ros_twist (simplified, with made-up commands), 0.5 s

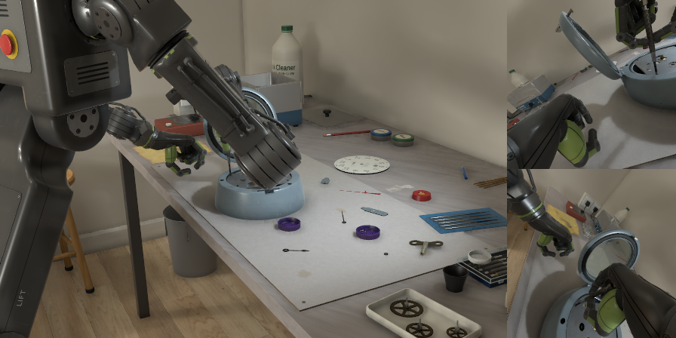R 414 -77 116, 11 2 -99, 85 52 10, 0, tips 17 36 106, 19 53 108, 6 45 62, -10 43 56, -22 42 50. L 449 78 26, 22 -29 -93, -91 29 -31, 3, tips 17 -34 107, 18 -60 107, 6 -43 74, -10 -40 66, -21 -39 59. Base. Camera -620 -997 554, 73 60 -33, 62 -78 -4

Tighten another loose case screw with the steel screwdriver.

right_twist: {linear: {x: 0.000, y: -0.002, z: 0.002}, angular: {x: 0.00, y: 0.01, z: -0.55}}
right_gripper: {position: 0.000}
right_thumb: {thumb_x: 0.000, thumb_y: 0.000, thumb_z: 0.000}
right_index: {index_x: 0.000, index_y: 0.000, index_z: 0.000}
right_middle: {middle_x: 0.000, middle_y: 0.000, middle_z: 0.000}
right_ring: {ring_x: 0.000, ring_y: 0.000, ring_z: 0.000}
right_little: {little_x: 0.000, little_y: 0.000, little_z: 0.000}
left_twist: {linear: {x: 0.000, y: 0.001, z: 0.000}, angular: {x: 0.00, y: 0.00, z: 0.00}}
left_gripper: {position: 0.003}
left_thumb: {thumb_x: 0.000, thumb_y: 0.000, thumb_z: 0.000}
left_index: {index_x: 0.000, index_y: 0.000, index_z: 0.000}
left_middle: {middle_x: 0.000, middle_y: 0.000, middle_z: 0.000}
left_ring: {ring_x: 0.000, ring_y: 0.000, ring_z: 0.000}
left_little: {little_x: 0.000, little_y: 0.000, little_z: 0.000}
cmd_vel: {linear: {x: 0.000, y: 0.000}, angular: {z: 0.000}}
